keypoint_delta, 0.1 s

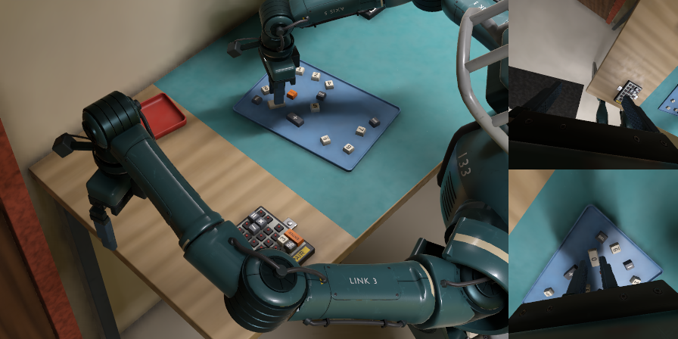R 24 1298 1244, 0 100 0, -28 0 96, 23. L -202 1034 747, 0 100 0, 48 0 88, 110. Base. Camera 1340, -1 78 62, 100 2 0

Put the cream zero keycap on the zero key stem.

R501503502499500500499500500 L500500500 B500500500
